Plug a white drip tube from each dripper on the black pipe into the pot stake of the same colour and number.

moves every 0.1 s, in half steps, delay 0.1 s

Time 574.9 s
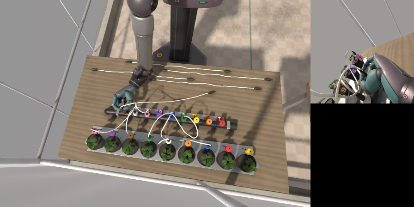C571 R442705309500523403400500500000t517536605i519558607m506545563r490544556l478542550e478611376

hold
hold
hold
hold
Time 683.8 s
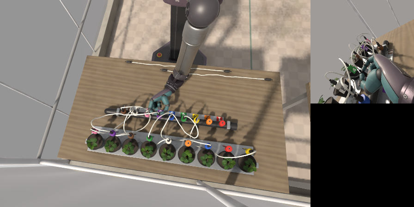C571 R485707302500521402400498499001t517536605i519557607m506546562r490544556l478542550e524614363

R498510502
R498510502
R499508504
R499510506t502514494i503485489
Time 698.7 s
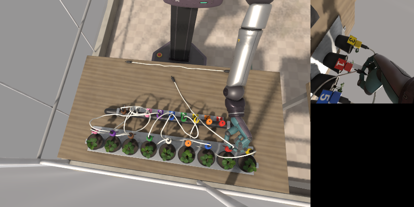C571 R558693262445531423580493440001t518535606i519556608m506545561r490544555l477542550e571612379

hold
hold
hold
hold
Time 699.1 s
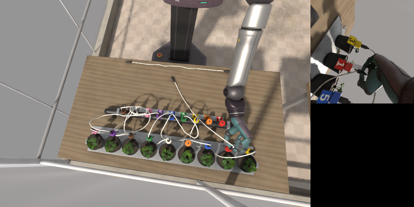C571 R558693262445531423580493440000t518535606i519556608m506545561r490544555l477542550e571612379

hold
hold
hold
hold
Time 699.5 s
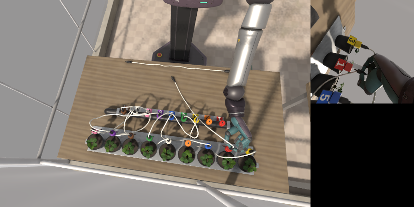C571 R558693262445531423580493440000t518535606i519556608m506545561r490544555l477542550e571612379

hold
hold
hold
hold
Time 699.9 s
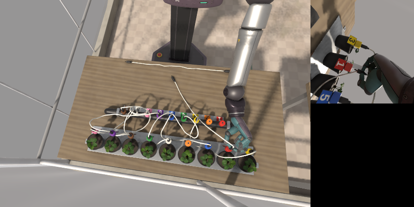C571 R558693262445531423580493440000t518535606i519556608m506545561r490544555l477542550e571612379

hold
hold
R498504502500500502500
R499508504
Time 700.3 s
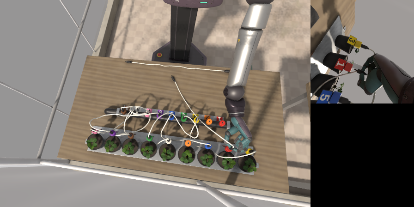C571 R558693262445531423580493440000t518535606i519556608m506545561r490544555l477542550e571612379

R499512504
R499512504
R498510502
R498508502
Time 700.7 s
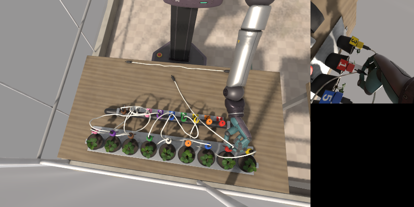C571 R558695262444531423580494440000t518535606i519556608m506545561r490544555l477542550e572614379

R498508502t502515491i503485490m500500501r500499500l501500501
R498510502
R496510503t503518490i504482488
Rt504521487i504480485
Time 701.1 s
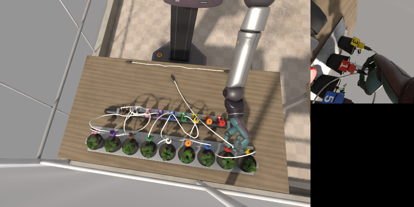C571 R558696262445530422580494440000t517535605i519556607m506545562r490543556l478542551e572615379

Rt505524484i505477482
Rt505526482i506475480
Rt506528479i507474477
hold
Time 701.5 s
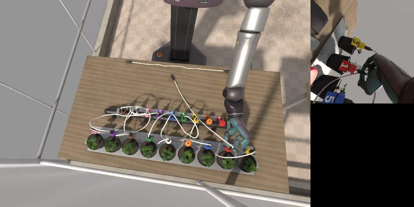C571 R558696262445530422580494440000t517536605i519557607m506545562r490543556l478542551e571615378

hold
R499508504
R499510504500500502500
R497518507498500498500
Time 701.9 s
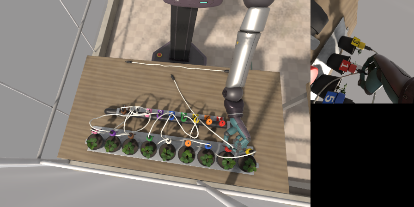C571 R558696262445530422580494440000t517536605i519557607m506545562r490543556l478542551e571615378

R495526507495498495500
R493530507494488491500
R491534507494474491500
R491536507497462492500
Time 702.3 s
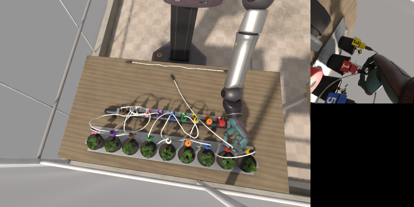C571 R558697262449529419582489444000t516537605i518557607m506545562r490543556l478542551e569617377

R491536507499456496500
R491536506502454498500
R491532506502456500500
R491528507504468501500
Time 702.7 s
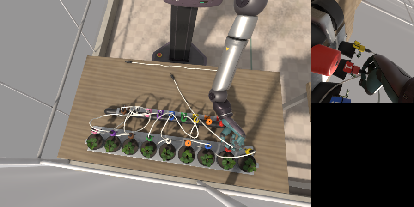C571 R559699262472528408593485467000t513538604i518558607m506545562r490543556l478542551e562619372

hold
hold
R493524505502498502500t509525482i507471477
hold
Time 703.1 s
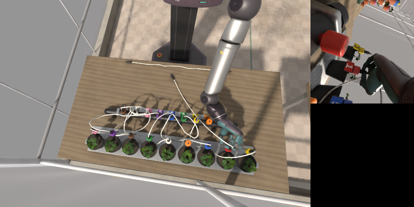C571 R559700262481529406596485476000t513539604i518559607m506545562r490543556l478542551e559620371

hold
R495514505
R496506503
R498498502
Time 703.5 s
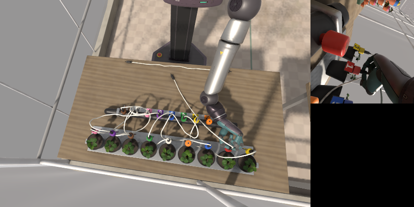C571 R559700262482530406596485476000t512539604i518559608m506545562r490543556l478542551e560620371

R498492502
R498492502
R498492502
Rt507524482i506472479
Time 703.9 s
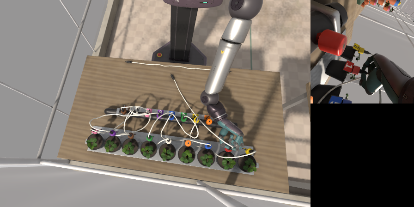C571 R559699262481530407596486476000t514538604i519559607m506545562r490543556l478542551e560618371

Rt506521485i505475482m500500499r499501499l500501499
Rt505517488i504478486
Rt504514492i503483490
Rt501506497i501494497m500500501r500499500l500499501
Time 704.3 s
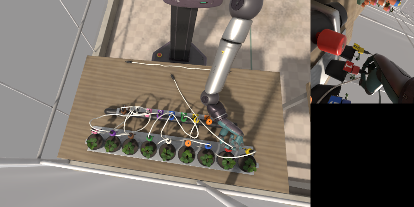C571 R559699262481530406596486476000t515537605i519558608m506545562r489544555l478543550e560618371

R496498501t499500500i500501500m500500501r501499501
Rt500498500i500503500
Rt500495500i499505499
Rt502492501i499506499m500499505r500500503l501498502
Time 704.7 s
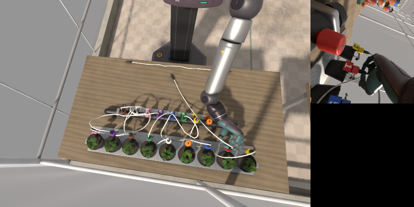C571 R559699262481530406596486477004t514535605i519561608m506545562r490543556l477542551e560618371

Ri498505499m500498507r500499504l501499502
R501500504t502497501i499502500m500499508r500498507l501498506
Ri500499501m500500506r499499504l501499504
Rt501501501m500500505r499501503
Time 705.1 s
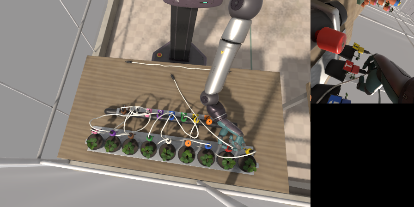C571 R559699262481530406596486477010t516529606i518565608m506544572r490541562l479539556e560618371

Ri500499500r500500502l500500502
Rr500500502
R500494512l500500502
R503488530r500499501l500500502
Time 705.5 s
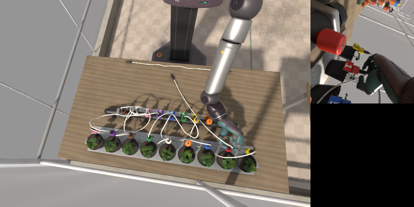C571 R559699262481530406596486477009t517530607i518565608m506543574r490541564l478539558e560618371

R508474551501510496500r500499501e536458525
R513456569502524488500r500499501
R517442584505540479500l501500500
R517436596506552473500r500500501
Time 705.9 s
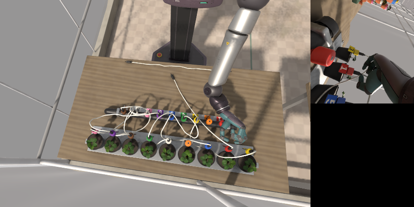C571 R561693272473532409592481466009t517530607i518565608m506543574r490540565l478539560e567608377

R517438609507560470500
R514440617509562470500
R513442623509564470500
R511442624509564468500
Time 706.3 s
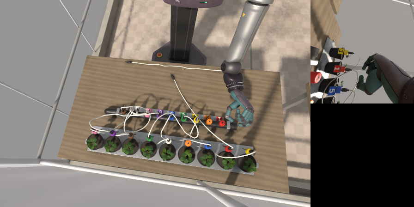C571 R563683292450543425570469436009t517530607i518565608m506543574r490540566l479539559e576590391

R499456620509566468500
R479478613511566468500
R453506601511566468500
R431532588511564468500
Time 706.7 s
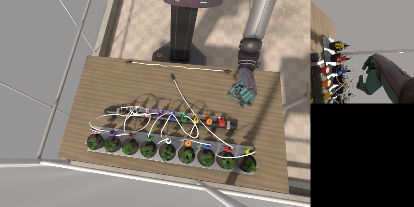C571 R560678312436558450534463414009t517530607i518565608m506543574r490540566l479539559e579578403

R415548580509564468500
R407558575509564470500
R405560576509564470500
R403560576509564470500e470504464
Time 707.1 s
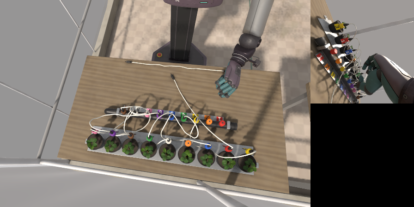C571 R545688326435572478493465406009t517530607i518565608m506543574r490540566l479539559e575577400

R402560574509564468500e464504461
R402560574509564468500
R401560576509564468500
R401560576509564468500
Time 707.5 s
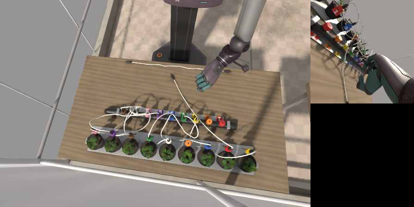C571 R528699340446584506452475416009t517530607i518565608m506543574r490540566l479539559e568578393

R403560576509562468500
R403560576509562468500
R412556571508558472500e423512449
R425552562506548477500e432518456
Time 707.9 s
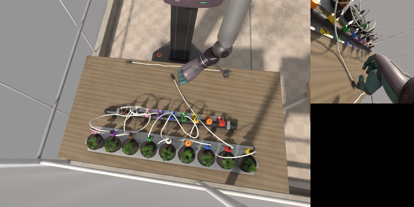C571 R512710354469591526422491438009t517530607i518565608m506543574r490540566l479539559e554579383

R445546551505536483500e452522465
R464542540504524487500
R480530527
hold
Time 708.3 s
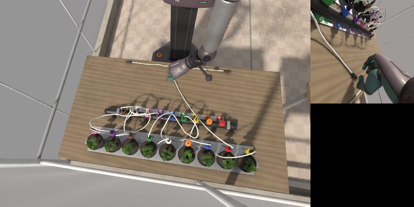C571 R506718361482593533412500453009t517530607i518565608m506543574r490540566l479539559e548583378

R497506507500502500500
hold
hold
hold
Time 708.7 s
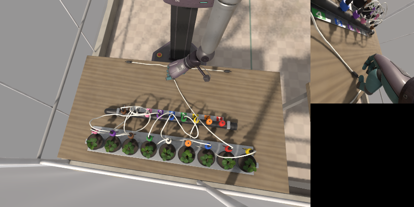C571 R505719362483593533411500454009t517530607i518565608m506543574r490540566l479539559e548584377

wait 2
R495514507500504498500
R494528511500508498500
R490538514500510500500
R492538511500510500500
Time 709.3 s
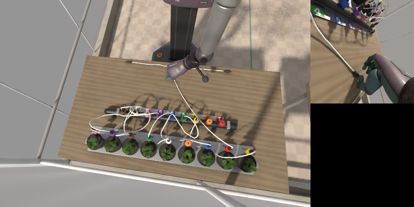C571 R505723363484593534410500457009t517530607i518565608m506543574r490540566l479539559e547587375

R493534509
R495530507
R497526505
R498522502
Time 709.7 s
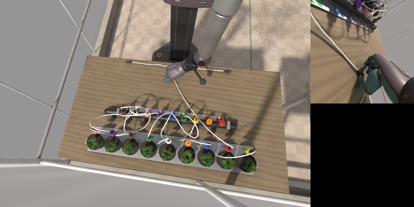C571 R504728364485593534408500460009t517530607i518565608m506543574r490540566l479539559e547593373

hold
hold
hold
Rt501499500
Rt501505500i501496501
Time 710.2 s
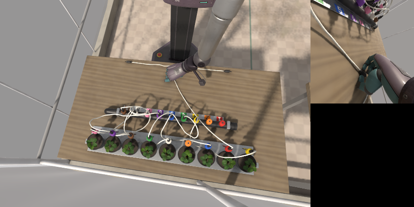C571 R504730364485593534408500460009t517530606i518564607m506543574r490540566l479539559e548594372

hold
Rt500504500i500496501
R501504504t500502500i500495501
hold
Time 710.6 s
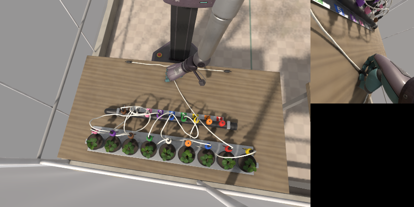C571 R504730364485593534408500460003t518534606i518561607m506543574r490540566l479539559e548594372

Rt500497500i500498500
Rt501509495i502490495m500500499r500500499l500500499
Rt503521487i505481487m500500497r500500497l500500497
Rt504529479i506475480
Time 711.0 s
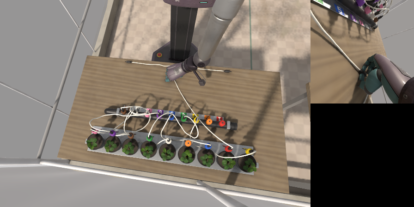C571 R504730364485593534408500460000t518536605i518558607m506543573r490540565l479539558e548594372

Rt504526481m500500497r500500497
Rt504526481i506473479m500500497r500500497l501501498
Rt504525482m500500497l501501498
R500502502m500500497r500500497l501501498
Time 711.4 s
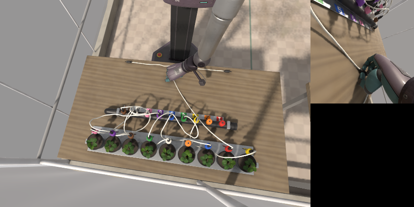C571 R504730364485593534408500460000t518538604i519559607m506543568r490540561l479540555e548594372

Ri506473479m500500497l500500498
Rm500500497r500501497l500500498
hold
R500496502m500501497r500501498l500501498
R500484502
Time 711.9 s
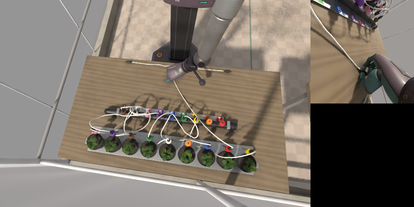C571 R504730364485593534408500460000t518539604i519559607m506544565r490541558l479541552e548594372

R502474502e500474510
R509466503t504521485i506475481m500501499r499501498l500501499
R518462501496500499500t503518489i505478485m500501498l500501498
R531458501489502498500t502514492i504481488m500501497r500501498
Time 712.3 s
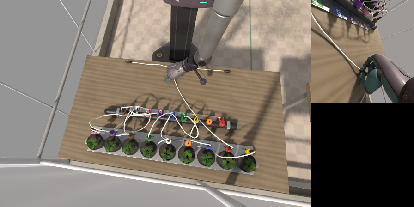C571 R505726364485593534409500460000t518538604i518559607m506545563r490542556l478542551e548589375

R549450500483504497500t501510494i503485491m500501498r500501498l500501499
R568438497475504496500t501510495m500501500r500502499
R587428496471506494500e545430568
R597420497468506493500i502486491m500499502r500501501l500499501e547426580
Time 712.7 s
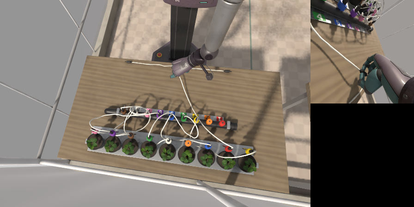C571 R514717363488596524408498461001t518536605i519558607m506546561r490543554l478543550e554579383

R605418496466506491500
R608420491466506491500t502513493i502485490
R611424486466506491500t502517491i502482488
R613430482467506493500t503519488i503480485l501500500
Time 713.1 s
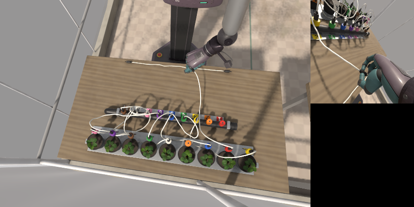C571 R535701360493600502406494466000t518536605i519558607m506545562r490544555l478542551e560567397

R616436478465506493500t503516491i503482488e534470563
R619444473464508491500t502513493i503485490e539484557
R620450467464508491500t502512494i503487491
R620456463464506491500
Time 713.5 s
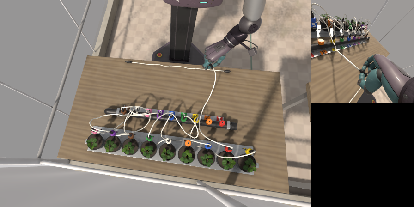C571 R554692356497599484405492471000t518536605i518558607m506545562r490544556l478542551e566563407

R621462459464506491500
R620468455464506491500
R620472451464506491500e558536519
R617474445462506492500e562544519
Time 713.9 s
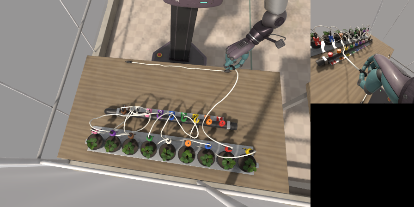C571 R575686347500593463403491477000t518536605i518558607m506545562r490544556l478542551e574567411

R609476434460506492500e563554514
R599478422456508491500
R578484405456508491500
R550490391458506490500t501513494i503485490r500499500
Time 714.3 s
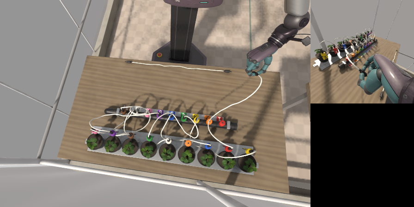C571 R594681334503582442402491483000t518536605i518558607m506545562r490544556l478542551e584577412

R515498380460506492500t502516491i504482487
R482506375460506490500t503519489i505480485e527576465
R453516382460506490500t503522486i505478482
R429528396460506492500t504525484i506476480
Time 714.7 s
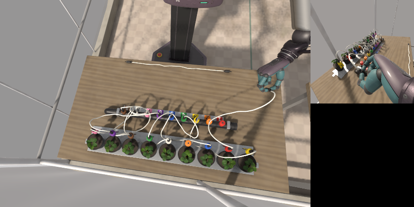C571 R597681313503565424401493489000t518536605i519557607m506545562r490543556l478542551e589590407

R407542422462506492500t504527481i507474477
R389556451464506491500
R377564477464506491500e523582492
R373566492465506493500t503526482e526596496
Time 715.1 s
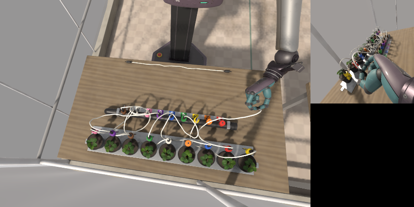C571 R582688299503547412400496494000t519537605i518558607m506545562r490543556l478542551e592603402

R385566490467506493500e521608495
R406568482471506494500t503523485i507475479
R435562476477504494500t502520488i505478482m500500499r499501499
R463552473483504497500t502516491i505481486m500501498r499501498l500501499
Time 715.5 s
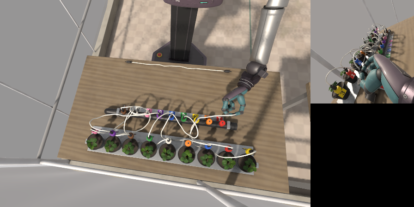C571 R562701295501527404400499498000t519537605i518558607m506545562r490543556l478542551e594621400

R487534480489502498500t501512494i504484489
R496516488t500510495i503486490r500500499
Rm500500501r500500501l500499501
hold
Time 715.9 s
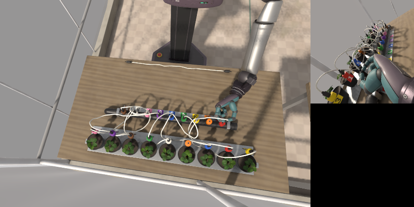C571 R561705292501523403400500499001t518536605i519557607m506546561r490544554l478543550e592628398

hold
hold
hold
hold
R496504503498500502500
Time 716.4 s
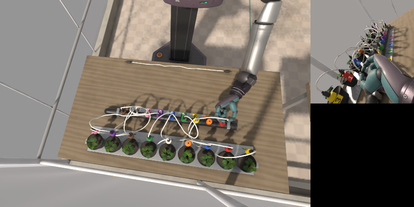C571 R561705292501523403400500499001t518536605i519557607m506546562r490544555l477542551e592627398

R492508503496500503500
R492512503497500505500
R494508503496500503500
R496508503
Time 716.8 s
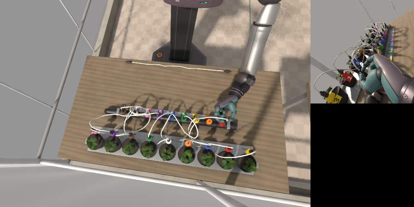C571 R560707292500521402400498499001t518536605i519557607m506546562r490544555l477542551e592630398

R496508503
R498508502
R498508502
R499508504
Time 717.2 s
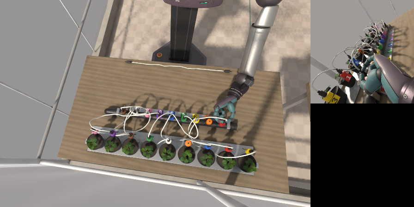C571 R560708292500521402400498499001t518536605i519557607m506546562r490544555l477542551e592632397

R499510506
Rt502513494i503485489m500499501l501500500
R499508504t502516492i503482487
Rt503519489i505480484
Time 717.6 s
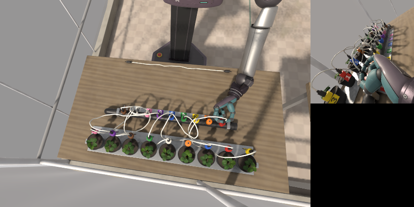C571 R560709292500520402400498500000t518536605i519557607m506545562r490544555l478542551e591633397

Rt503522487i506478481
Rt503525484i506476478
Rt503527482i507474476
hold
